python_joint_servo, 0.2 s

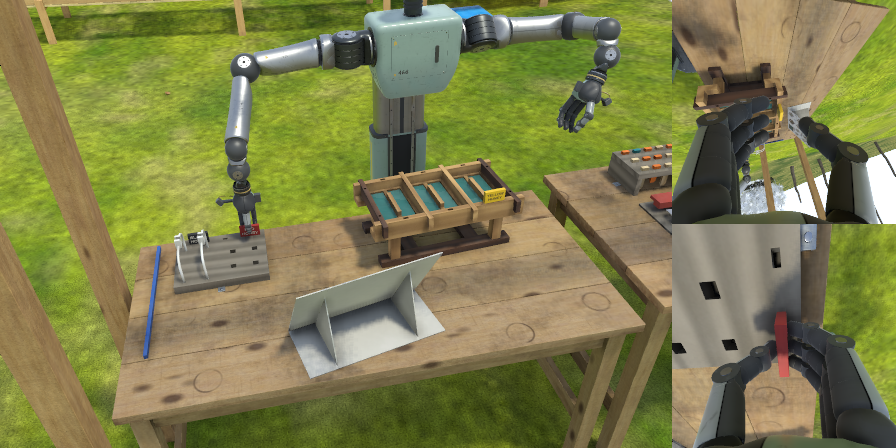R joints 86 94 -128 85 -47 4 -96, 272 -659 66, 0 0 -100, -100 2 0, 6, tips 0 -13 144, 23 11 146, 0 10 147, -23 10 146. L joints 131 95 -116 110 -77 25 -67, 451 411 384, 29 -50 -82, 95 8 29, 34, tips 0 27 145, 23 -25 147, 0 -25 147, -23 -25 147. Torso joints 829. Base. Camera 1954 -603 1251, -80 12 -59, 19 98 -6
right.servo_j([1.496, 1.636, -2.239, 1.483, -0.825, 0.065, -1.679])
right.gripper.move(0.006)
right.move_thumb(0.000, -0.013, 0.144)
right.move_index(0.023, 0.011, 0.146)
right.move_middle(0.000, 0.010, 0.147)
right.move_ring(-0.023, 0.010, 0.146)
left.servo_j([2.279, 1.656, -2.030, 1.927, -1.342, 0.443, -1.175])
left.gripper.move(0.034)
left.move_thumb(0.000, 0.027, 0.145)
left.move_index(0.023, -0.025, 0.147)
left.move_middle(0.000, -0.025, 0.147)
left.move_ring(-0.023, -0.025, 0.147)
torso.move(0.829)
base.move(0.000, 0.000, 0.000)

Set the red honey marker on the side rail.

right.servo_j([1.515, 1.673, -2.190, 1.510, -0.889, 0.047, -1.699])
right.gripper.move(0.000)
right.move_thumb(0.000, 0.014, 0.128)
right.move_index(0.023, -0.004, 0.139)
right.move_middle(0.000, -0.008, 0.139)
right.move_ring(-0.023, -0.006, 0.139)
left.servo_j([2.279, 1.656, -2.030, 1.927, -1.343, 0.443, -1.176])
left.move_thumb(0.000, 0.026, 0.145)
left.move_middle(0.000, -0.024, 0.147)
left.move_ring(-0.023, -0.024, 0.147)
